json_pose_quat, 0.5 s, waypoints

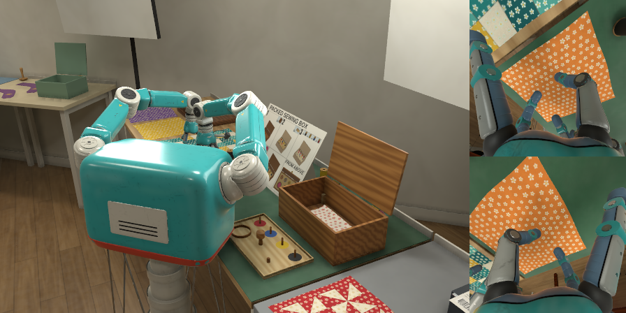R 494 58 92, 2 1 -100, -84 54 -2, 33, tips 0 -23 123, 95 0 109, 0 23 123, -95 0 110. L 599 166 94, 2 2 -100, 85 -53 1, 33, tips 0 23 123, 97 0 108, 0 -23 123, -96 0 108. Base. Camera -1009 -649 825, 85 33 -40, 35 -94 -3
{"right": {"position": [0.494, 0.058, 0.092], "rotation": [0.013, -0.479, 0.878, -0.002], "gripper": 0.033, "thumb": [0.000, -0.023, 0.123], "index": [0.095, 0.000, 0.109], "middle": [0.000, 0.023, 0.123], "ring": [-0.095, 0.000, 0.110]}, "left": {"position": [0.599, 0.166, 0.094], "rotation": [0.004, -0.875, -0.484, -0.013], "gripper": 0.033, "thumb": [0.000, 0.023, 0.123], "index": [0.097, 0.000, 0.108], "middle": [0.000, -0.023, 0.123], "ring": [-0.096, 0.000, 0.108]}, "base": [0.000, 0.000, 0.000]}

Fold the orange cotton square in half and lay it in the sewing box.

{"right": {"position": [0.494, 0.058, 0.082], "rotation": [0.011, -0.480, 0.877, -0.001], "index": [0.096, 0.000, 0.109], "ring": [-0.097, 0.000, 0.109]}, "left": {"position": [0.599, 0.166, 0.082], "rotation": [0.000, -0.875, -0.484, -0.013], "thumb": [0.000, 0.022, 0.123], "index": [0.096, 0.000, 0.109]}}
